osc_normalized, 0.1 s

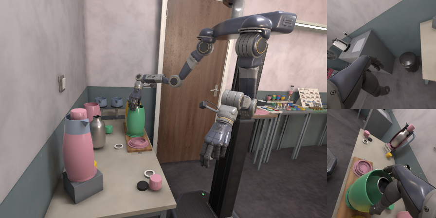R 497 -395 241, 3 0 -100, 41 91 1, 96, tips 15 -18 120, 21 110 122, 4 110 124, -12 104 123, -28 102 103. L 339 419 291, -1 0 -100, -78 -63 1, 58, tips 15 -10 124, 24 -84 125, 6 -84 125, -10 -40 66, -21 -39 59. Base. Camera 673 904 635, -28 -92 -29, -96 27 8

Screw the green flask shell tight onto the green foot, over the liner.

[0.003, 0.001, -0.008, 0.000, 0.000, 0.000, -1.00, 0.000, 0.000, 0.000, 0.000, 0.000, 0.000, 0.000, 0.000, 0.000, 0.000, 0.000, 0.000, 0.000, 0.000, 0.000, 0.000, 0.000, 0.000, 0.000, 0.000, 0.000, -0.23, 0.000, 0.000, 0.000, 0.000, 0.000, 0.000, 0.000, 0.000, 0.000, 0.000, 0.000, 0.000, 0.000, 0.000, 0.000, 0.000, 0.000, 0.000]
